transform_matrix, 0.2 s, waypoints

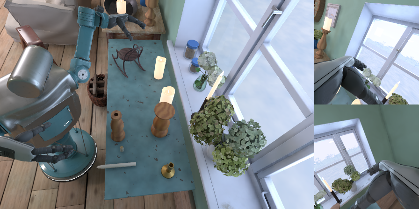R 509 -99 1349, 11 90 -42, 99 -9 7, 96, tips 15 -12 123, 21 106 124, 4 106 125. L 347 446 1376, 91 21 -37, 21 -98 -3, 96, tips 15 12 123, 21 -106 124, 4 -106 125. Camera 850 -161 1898, -28 53 -80, 79 61 12
right matrix: -0.028 0.993 0.111 0.509 0.427 -0.089 0.900 -0.099 0.904 0.072 -0.421 1.349; gripper: 0.096; thumb: 0.015 -0.012 0.123; index: 0.021 0.106 0.124; middle: 0.004 0.106 0.125
left matrix: 0.368 0.212 0.905 0.347 0.056 -0.977 0.206 0.446 0.928 -0.025 -0.372 1.376; gripper: 0.096; thumb: 0.015 0.012 0.123; index: 0.021 -0.106 0.124; middle: 0.004 -0.106 0.125

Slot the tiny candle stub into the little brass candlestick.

right matrix: -0.028 0.993 0.111 0.510 0.427 -0.089 0.900 -0.099 0.904 0.072 -0.421 1.349
left matrix: 0.369 0.195 0.909 0.351 0.034 -0.980 0.197 0.449 0.929 -0.042 -0.368 1.368; gripper: 0.092; thumb: 0.015 0.005 0.124; index: 0.021 -0.099 0.125; middle: 0.004 -0.098 0.125
